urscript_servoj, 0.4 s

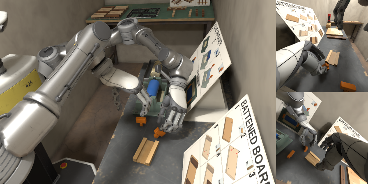R joints 102 43 -59 101 -105 96 -107, 559 12 184, 0 0 -100, 100 8 0, 61, tips 12 12 134, 25 89 136, 6 89 136, -11 90 131. L joints 88 59 -79 91 143 -50 -11, 637 81 60, -44 -39 -81, -57 82 -9, 30, tips 15 -27 134, 25 -73 135, 6 -74 136, -11 -74 131. Torso joints 531. Camera 774 -473 611, -30 76 -58, 95 30 -9
servoj([1.7724, 0.7438, -1.0290, 1.7545, -1.8406, 1.6803, -1.8682]) # right
rq_move(105) # right
set_thumb([0.012, 0.012, 0.134]) # right
set_index([0.025, 0.089, 0.136]) # right
set_middle([0.006, 0.089, 0.136]) # right
set_ring([-0.011, 0.090, 0.131]) # right
servoj([1.5412, 1.0267, -1.3717, 1.5870, 2.4872, -0.8753, -0.1987]) # left
rq_move(181) # left
set_thumb([0.015, -0.027, 0.134]) # left
set_index([0.025, -0.073, 0.135]) # left
set_middle([0.006, -0.074, 0.136]) # left
set_ring([-0.011, -0.074, 0.131]) # left
set_torso([0.531])

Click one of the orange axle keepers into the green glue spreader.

servoj([1.7739, 0.7441, -1.0281, 1.7538, -1.8394, 1.6812, -1.8688]) # right
rq_move(104) # right
set_thumb([0.012, 0.011, 0.134]) # right
servoj([1.5028, 1.0126, -1.3901, 1.5916, 2.4875, -0.8325, -0.2415]) # left
rq_move(180) # left
set_thumb([0.015, -0.028, 0.134]) # left
set_index([0.025, -0.075, 0.135]) # left
set_middle([0.007, -0.074, 0.135]) # left
set_torso([0.530])
